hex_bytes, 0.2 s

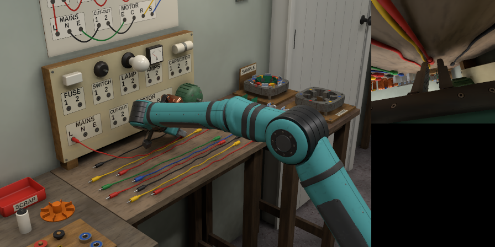R -40 702 1467, 50 60 63, -78 0 62, 17. Base. Camera 723, -1 41 91, 100 3 0

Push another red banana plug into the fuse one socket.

80285180D800800800D80800800800
